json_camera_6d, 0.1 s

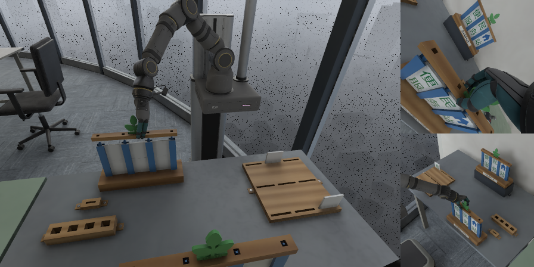R -200 -1 718, -26 82 51, 17 56 -81, 21, tips 13 23 104, 17 56 105, 3 56 105. Base. Camera 625, 2 -82 -57
{"arm": {"position": [-0.200, -0.001, 0.718], "rotation": [0.950, 0.121, 0.289, 0.174, 0.563, -0.808], "gripper": 0.021, "thumb": [0.013, 0.023, 0.104], "index": [0.017, 0.056, 0.105], "middle": [0.003, 0.056, 0.105]}, "base": [0.000, 0.000, 0.000]}

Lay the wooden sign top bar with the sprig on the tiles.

{"arm": {"position": [-0.201, 0.006, 0.724], "rotation": [0.949, 0.115, 0.294, 0.180, 0.569, -0.802], "gripper": 0.006, "thumb": [0.014, 0.044, 0.097], "index": [0.017, 0.042, 0.100], "middle": [0.004, 0.048, 0.102]}, "base": [0.000, 0.000, 0.000]}
